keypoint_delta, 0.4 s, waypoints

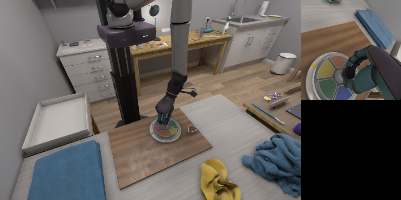R 66 545 478, 1 100 -1, -68 -1 -74, 25, tips 14 27 124, 24 67 125, 6 67 125, -10 42 56, -22 41 51. Base. Camera 638, -2 64 77, 100 3 0

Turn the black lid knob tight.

R500500498497499466499500542t502514496i499495498m501494497r500500500l500500500 B500500500
